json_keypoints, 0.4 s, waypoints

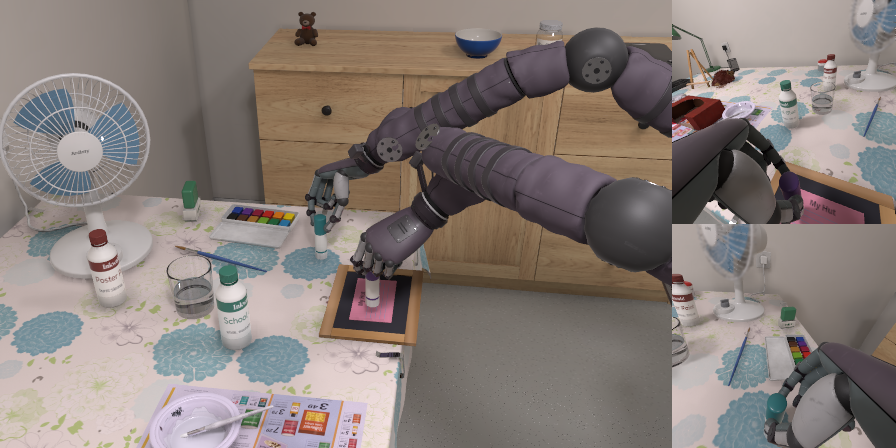R 831 -254 82, 25 37 -89, 83 -56 0, 10, tips 15 23 140, 15 60 141, 7 35 80, -9 32 71, -22 31 63. L 706 -71 112, 29 -32 -90, -74 -67 0, 10, tips 15 -22 139, 14 -57 140, 7 -38 65, -9 -37 58, -23 -35 52. Camera 586 896 785, 16 -84 -52, -99 -17 -2
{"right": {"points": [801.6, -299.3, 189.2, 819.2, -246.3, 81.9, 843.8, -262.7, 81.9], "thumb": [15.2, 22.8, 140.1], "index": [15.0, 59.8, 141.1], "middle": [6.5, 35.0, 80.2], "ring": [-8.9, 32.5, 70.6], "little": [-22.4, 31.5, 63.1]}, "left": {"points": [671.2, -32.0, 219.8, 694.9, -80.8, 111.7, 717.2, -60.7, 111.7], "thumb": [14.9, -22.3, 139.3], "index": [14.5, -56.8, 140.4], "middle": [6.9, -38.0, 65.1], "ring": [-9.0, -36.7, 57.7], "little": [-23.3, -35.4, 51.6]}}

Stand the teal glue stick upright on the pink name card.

{"right": {"points": [801.5, -299.2, 189.3, 823.0, -248.8, 82.0, 839.6, -259.9, 82.0], "thumb": [16.1, 32.9, 137.1], "index": [16.5, 49.2, 136.4], "middle": [6.6, 35.0, 75.4], "ring": [-8.9, 32.5, 65.8], "little": [-22.5, 32.2, 59.4]}, "left": {"points": [671.9, -37.2, 200.0, 699.8, -83.0, 92.2, 714.7, -69.6, 92.3], "thumb": [16.1, -33.1, 136.7], "index": [16.1, -46.7, 136.9], "middle": [6.9, -38.0, 65.0], "ring": [-9.0, -36.8, 57.7]}}
